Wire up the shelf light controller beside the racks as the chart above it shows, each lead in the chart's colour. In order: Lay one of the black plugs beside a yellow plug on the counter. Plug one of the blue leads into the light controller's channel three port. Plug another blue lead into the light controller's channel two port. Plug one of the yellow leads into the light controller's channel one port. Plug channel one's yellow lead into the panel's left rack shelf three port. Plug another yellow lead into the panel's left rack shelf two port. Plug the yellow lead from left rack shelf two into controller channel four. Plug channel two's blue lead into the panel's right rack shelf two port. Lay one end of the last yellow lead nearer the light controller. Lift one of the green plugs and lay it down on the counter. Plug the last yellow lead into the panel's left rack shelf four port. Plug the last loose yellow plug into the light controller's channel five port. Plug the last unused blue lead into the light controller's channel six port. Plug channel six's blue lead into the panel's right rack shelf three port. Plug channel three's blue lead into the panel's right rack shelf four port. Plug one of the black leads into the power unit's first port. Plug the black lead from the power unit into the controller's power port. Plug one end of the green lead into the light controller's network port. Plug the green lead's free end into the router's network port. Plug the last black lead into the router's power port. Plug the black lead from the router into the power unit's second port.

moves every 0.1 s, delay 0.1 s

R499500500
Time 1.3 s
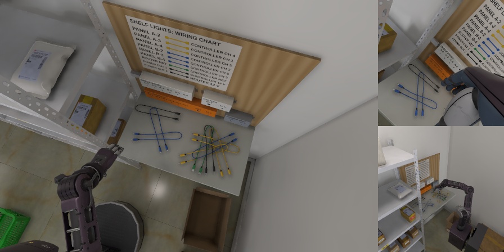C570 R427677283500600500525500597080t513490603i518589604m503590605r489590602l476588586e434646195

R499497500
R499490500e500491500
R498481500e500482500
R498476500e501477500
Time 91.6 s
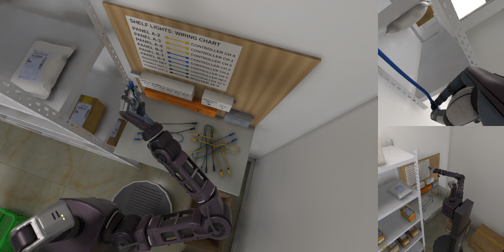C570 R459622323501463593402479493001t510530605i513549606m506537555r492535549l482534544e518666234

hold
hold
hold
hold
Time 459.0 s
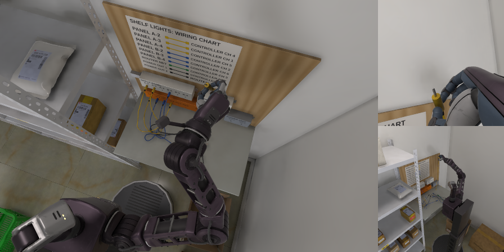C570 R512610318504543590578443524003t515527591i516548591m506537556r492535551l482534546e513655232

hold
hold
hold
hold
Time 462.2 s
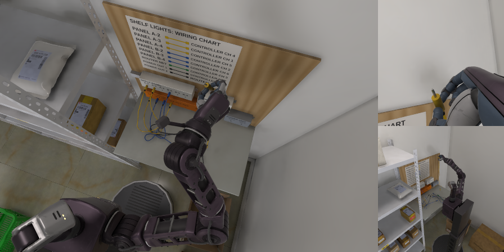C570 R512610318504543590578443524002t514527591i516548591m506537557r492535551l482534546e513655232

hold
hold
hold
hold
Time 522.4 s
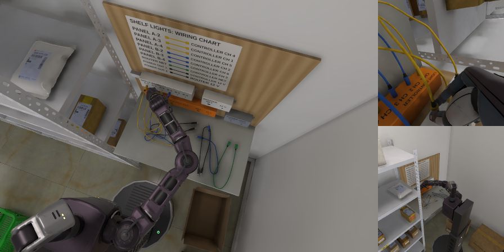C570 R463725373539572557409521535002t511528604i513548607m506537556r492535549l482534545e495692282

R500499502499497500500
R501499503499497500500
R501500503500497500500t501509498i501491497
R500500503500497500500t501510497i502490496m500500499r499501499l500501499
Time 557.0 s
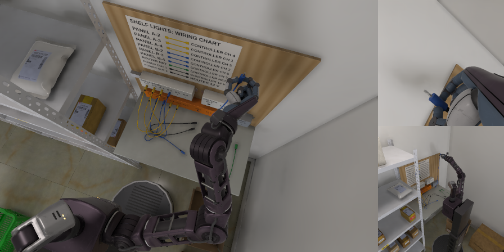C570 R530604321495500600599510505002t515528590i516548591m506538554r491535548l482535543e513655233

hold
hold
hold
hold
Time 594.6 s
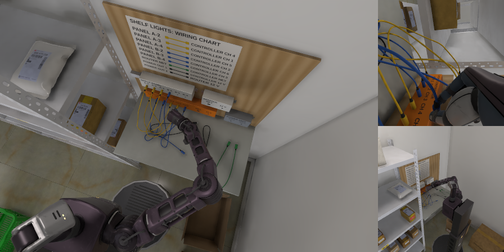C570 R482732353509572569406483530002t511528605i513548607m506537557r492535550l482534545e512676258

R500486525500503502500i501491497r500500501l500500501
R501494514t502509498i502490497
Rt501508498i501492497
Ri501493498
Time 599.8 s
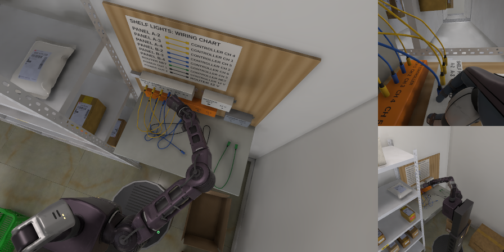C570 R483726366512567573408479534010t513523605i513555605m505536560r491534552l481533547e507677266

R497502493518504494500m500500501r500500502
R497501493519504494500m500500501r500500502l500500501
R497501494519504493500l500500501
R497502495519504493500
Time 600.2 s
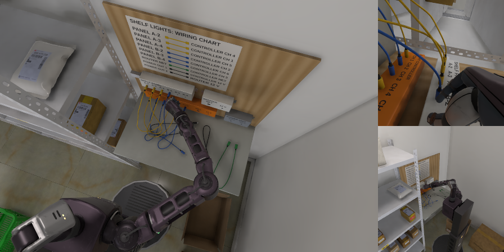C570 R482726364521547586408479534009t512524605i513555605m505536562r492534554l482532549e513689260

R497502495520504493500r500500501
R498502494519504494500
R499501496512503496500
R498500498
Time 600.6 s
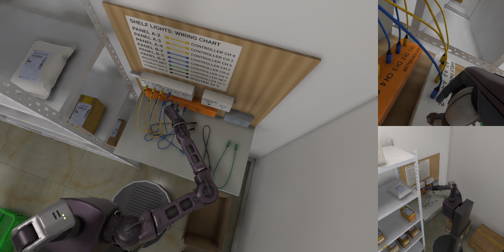C570 R482726363529523593408479534009t512524605i513555605m505536562r492534555l482532550e514710253

hold
hold
hold
hold
R497500490497499500500t500498500i500501500
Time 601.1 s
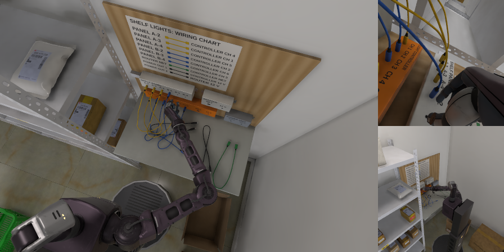C570 R482726363530521593408479534009t512524605i513555605m505536562r492534556l482532550e513714252

R497503479492499500500
R500508465487499500500
R504515455484498500500
R508521451484498500500
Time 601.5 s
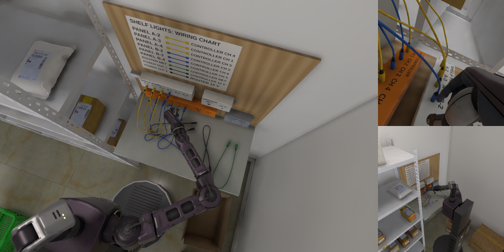C570 R482728355529529591408482535012t512522605i513556606m505536562r492534556l482532550e517706248

R511525452484498500500
R513528454484498500500
R514529456484498500500
R515531459482498499500
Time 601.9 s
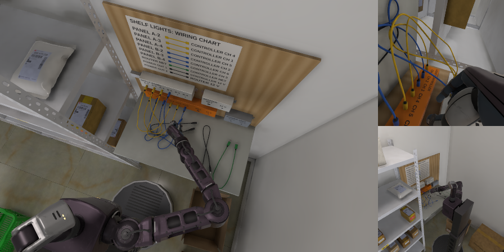C570 R486738336526548584407490535012t512522605i513556606m505536562r492534556l482532550e521695235

R514532464481498499500
R510525476483498500500
R506517487487499500500
R502508496
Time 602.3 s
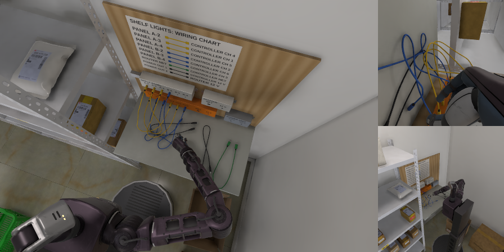C570 R491750321524566571406497534012t512522605i513556606m505536562r492534556l482532550e522685231

R500503499497500499500
hold
hold
hold
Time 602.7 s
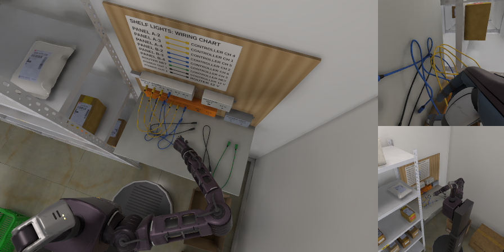C570 R492752320524570567406500534012t512522605i513556606m505536562r492534556l482532550e521682233

R494499504497499501500t500502500i499498500
R489499508494499502500
R481501514491499503500
R476504518491499503500i500499500e488489536
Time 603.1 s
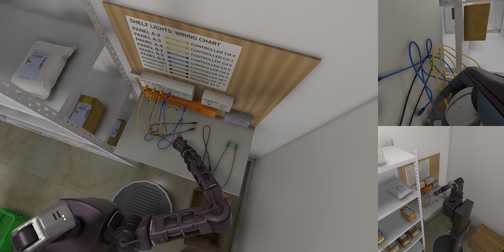C570 R490752321523573564406500533010t512523605i512555606m505536562r492534556l482532550e520679237

R473508519491498503500e486494538
R475510517491498502500e486499535
R481511512492499502500e489502526
R489512508494500502500e492506519
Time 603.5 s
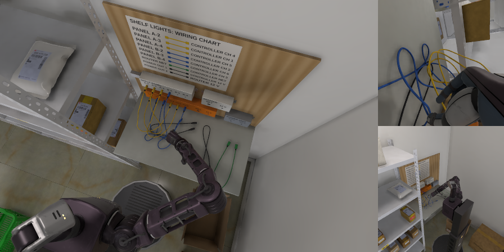C570 R480756328518582555405500531009t512523605i513555606m505536562r492534556l482532550e515676252

R496514504
R499515504
R500514502
R499511501500500500500
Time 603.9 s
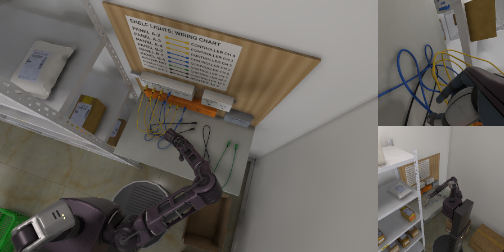C570 R478761331516585550405500531009t512523605i513555606m505536562r492534556l482532550e513680258

R499506499
hold
hold
hold
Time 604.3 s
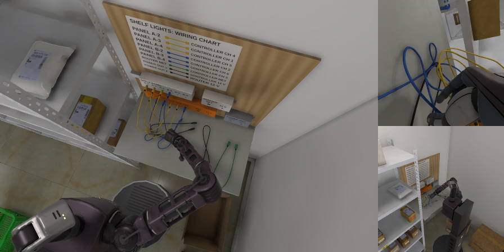C570 R478764331516585550405500531009t512523605i513555606m505536562r492534556l482532550e513682258

Rt500506500i501494500
R499500500
Rt500506500i501493500
Rt500506500i500494500
Rt500506500i500494500
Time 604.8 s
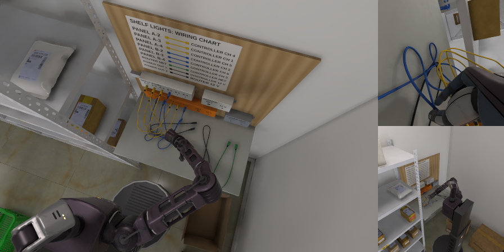C570 R478765331516585550405500531001t513529605i514549606m505536562r492534556l482532550e513682258

Rt500506500i501493499
Rt500507499i501492498
Rt500509499
Rt500508498
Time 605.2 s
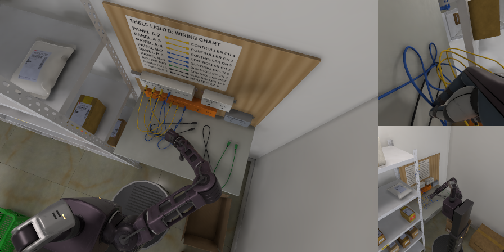C570 R478765331516585550405500531000t513533606i514545606m505536562r492534556l482532550e513682258

Rt501512496i502488496m500500498r500500498l500501499
Rt501514495i503484494m500500497l501500498
Rr500500497
Rm500500497l501500498
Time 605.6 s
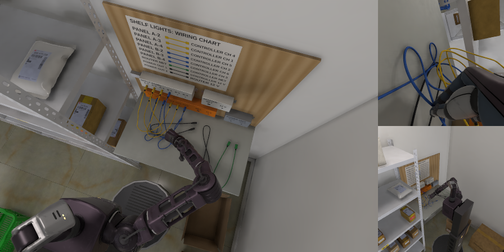C570 R478765331516585550405500531000t513534606i514545606m505536560r492534554l482533549e513682258

Rr500500498l501500498
Rm500500497r500500498
Rr500500498l500500498
R499498500m500500497r500500498l500500498
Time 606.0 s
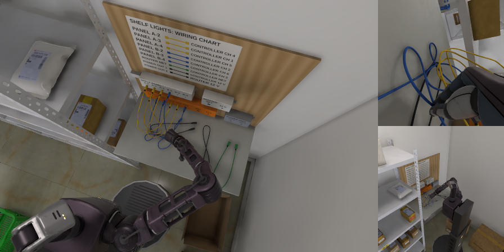C570 R478765331516585550405500531000t514534606i515545606m505537557r492534551l483533546e513682258

R499491499r500500498
R500481498m501500498r500500498l500501498
R502468497m500501498
R503459496r499501498e500469486
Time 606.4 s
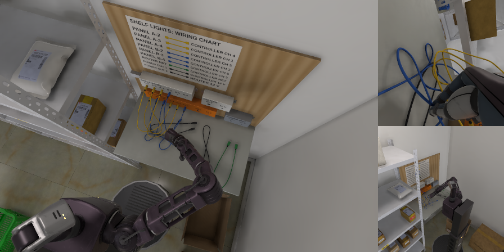C570 R479760331516585551405500531000t514534606i515545606m505537554r492534549l482533544e513679258

R505453496m500501499l500501499e502471480
R508453496e503476477
R511454497r500501499e503480477
R515456499l500501500e504486477
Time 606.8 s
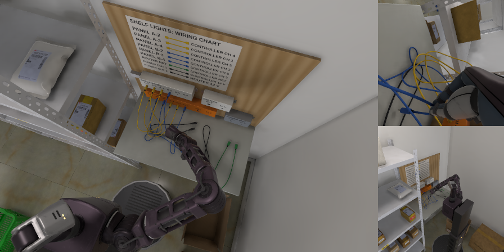C570 R481742329516585551405500531000t514534606i515545606m505538553r491534548l482534543e513668251

R522464503r500501500e507499480
R529473506r500501500e509511485
R529487508e508517493
R523498507e506518498
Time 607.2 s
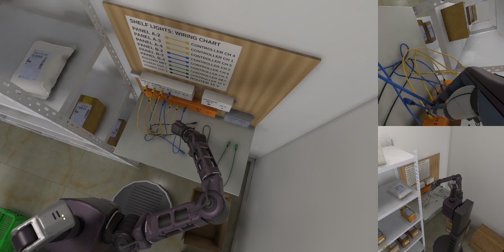C570 R491729331516585551405500531000t514534606i515545606m505538553r492536547l482535543e516667243

R512502505e504513500
Re502506500
R499499500
hold
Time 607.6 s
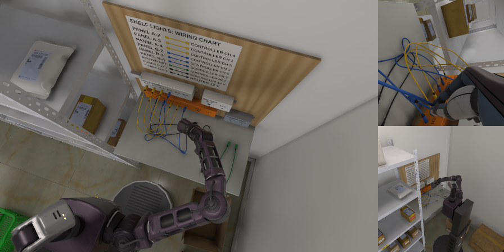C570 R496729332516585550405500531000t514534606i515545606m505538553r492536547l482535543e517671242

hold
hold
hold
hold
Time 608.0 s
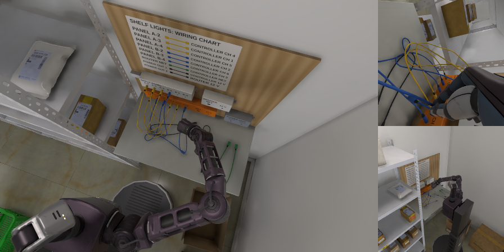C570 R496729332516585550405500531000t514534606i515545606m505538553r492536547l482535543e517671242

hold
R500491500
R503481500e501500496
R509474499e503504492
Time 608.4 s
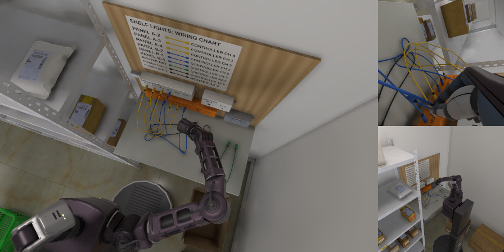C570 R496727332516585550405500531000t514534606i515545606m505538553r492536547l482535543e517671242

R516474496e504505490
R525482491
R530493487
R529506482
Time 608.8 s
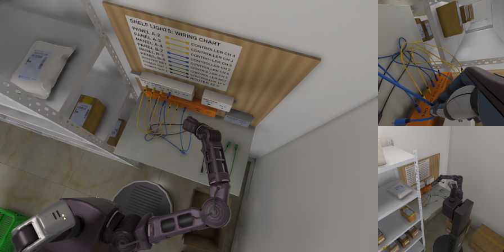C570 R504719330516585551405500531000t514534606i515545606m505538553r492536547l482535543e518672238

R523514479
R514522478
R505526478
R500524481e504516482
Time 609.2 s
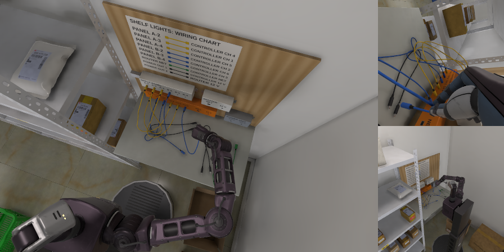C570 R513725322516585551405500531000t514534606i515545606m505538553r492536547l482535543e521677231

R498517486e503514487
R498509492
hold
R499500500
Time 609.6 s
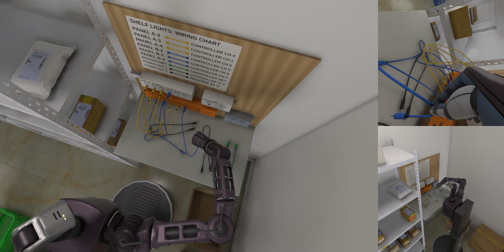C570 R513732317516585551405500531000t514534606i515545606m505538553r492536547l482535543e522682225

hold
hold
hold
hold
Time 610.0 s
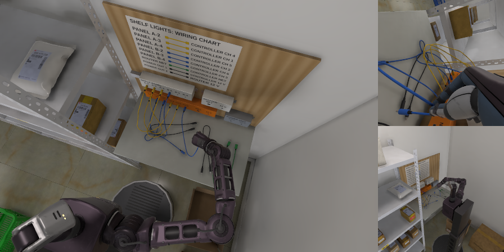C570 R513732317516585550405500531000t514534606i515545606m505538553r492536547l482535543e522683225

hold
hold
hold
hold
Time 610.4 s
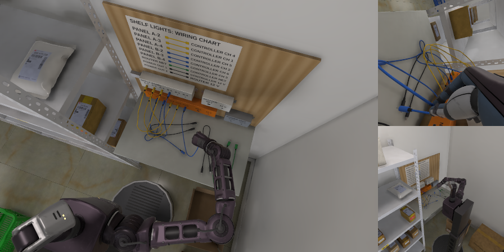C570 R513732317516585550405500531000t514534606i515545606m505538553r492536547l482535543e522683225

hold
hold
hold
hold
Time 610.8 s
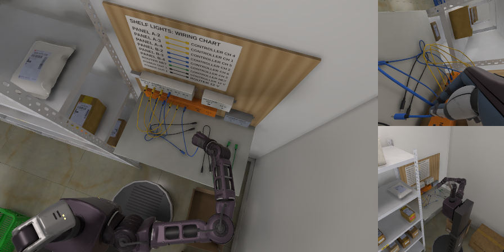C570 R513732317516585550405500531000t514534606i515545606m505538553r492536547l482535543e522682225

hold
hold
hold
hold
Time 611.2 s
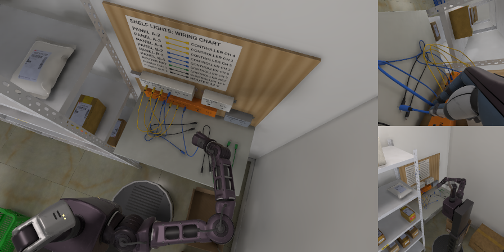C570 R513732317516585550405500531000t514534606i515545606m505538553r492536547l482535543e522682225

hold
hold
hold
hold
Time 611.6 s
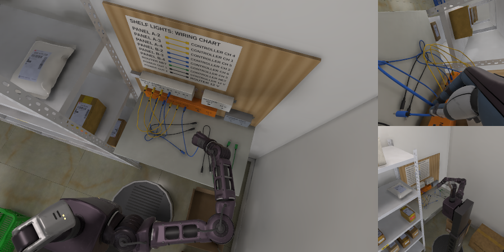C570 R513732317516585550405500531000t514534606i515545606m505538553r492536547l482535543e522682225

hold
hold
hold
hold
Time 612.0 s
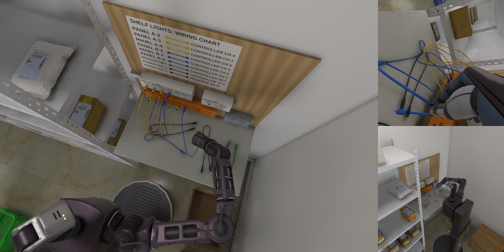C570 R513732317516585550405500531000t514534606i515545606m505538553r492536547l482535543e522682225

hold
hold
hold
hold
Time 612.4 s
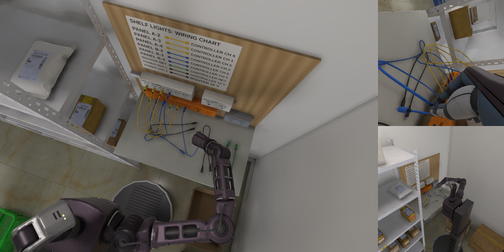C570 R513732317516585550405500531000t514534606i515545606m505538553r492536547l482535543e522682225

hold
hold
hold
hold
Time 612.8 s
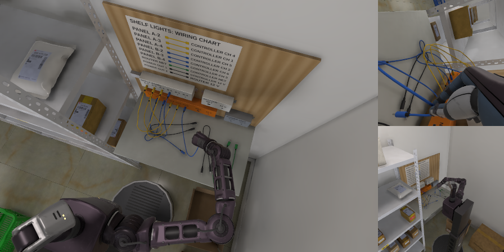C570 R513732317516585550405500531000t514534606i515545606m505538553r492536547l482535543e522682225

hold
hold
hold
hold
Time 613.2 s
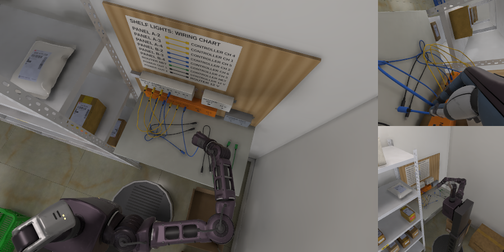C570 R513732317516585550405500531000t514534606i515545606m505538553r492536547l482535543e522682225

hold
hold
hold
hold
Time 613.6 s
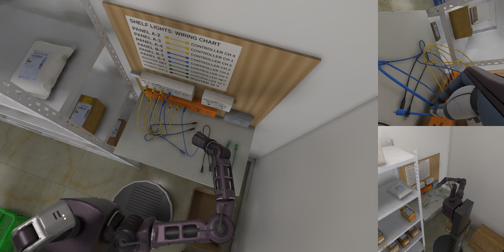C570 R513732317516585550405500531000t514534606i515545606m505538553r492536547l482535543e522682225

hold
hold
hold
hold
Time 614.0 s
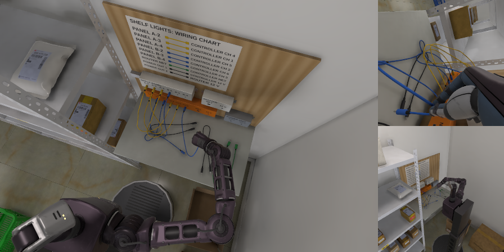C570 R513732317516585550405500531000t514534606i515545606m505538553r492536547l482535543e522682225

hold
hold
hold
hold
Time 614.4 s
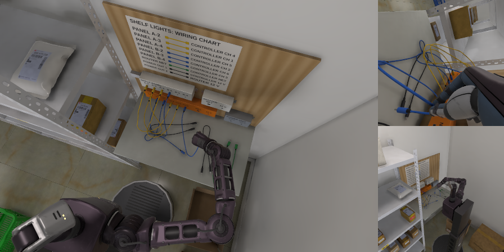C570 R513732317516585550405500531000t514534606i515545606m505538553r492536547l482535543e522682225

R496507500
R492515501
R489522502
R487527502
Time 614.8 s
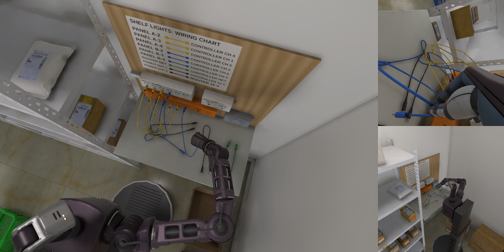C570 R511736317516585550405500531000t514534606i515545606m505538553r492536547l482535543e522683226

R487528497
R487528491
R489525484
R490524479
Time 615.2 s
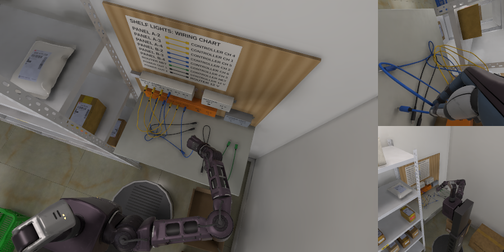C570 R506747316516585550405500531000t514534606i515545606m505538553r492536547l482535543e522686227

R492522477
R492521476
R493521477
R492523477
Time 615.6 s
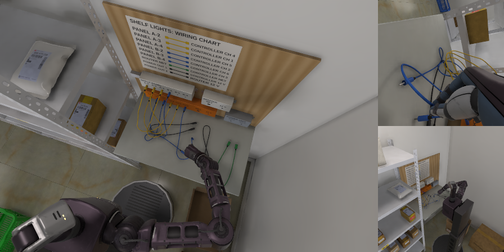C570 R503756307516585551405500531000t514534606i515545606m505538553r492536547l482535543e522690221

R491524478
R490524480e498511489
R490526483
R491526485
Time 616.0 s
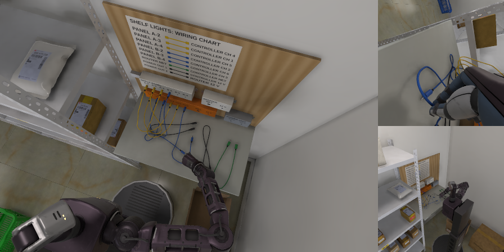C570 R500766298516585551405500531000t514534606i515545606m505538553r492536547l482535543e522693215

R493522488
R494517492
R496510496
hold
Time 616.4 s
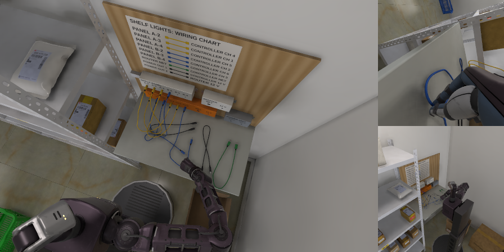C570 R497774294516585551405500531000t514534606i515545606m505538553r492536547l482535543e522696214

hold
hold
hold
Ri501485495
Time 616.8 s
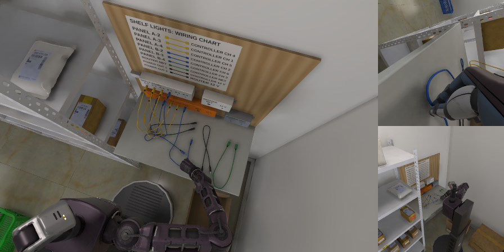C570 R497775294516585551405500531000t514534606i515545606m505538553r492536547l482535543e522697215

Rt499508498i500491497m500500502r500500501l500499501
Rt500497499i500503499m500500505r500499505l500499502
Rt500489499i499513500m500498507l501498506
Rt500487499i499511499m500499507r500499506
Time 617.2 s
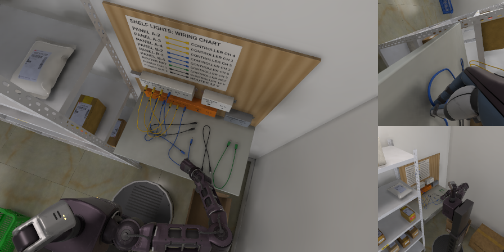C570 R497775294516585551405500531000t513533605i513547606m505537556r492535550l482534544e522697215

Rt500488498i499510498m500499504r500499504l500499504
Rt500495499i500503499
Rt500499500m500500501l500500501
R499498500i500499501r500500501
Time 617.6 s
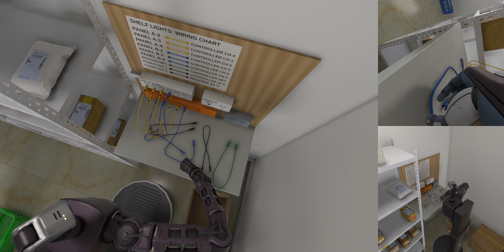C570 R497775294516585551405500531013t513521604i513557604m506536561r492534555l482533549e522697215

R499493500
R499487501t500501500
R499481505503500499500
R499479512505499498500
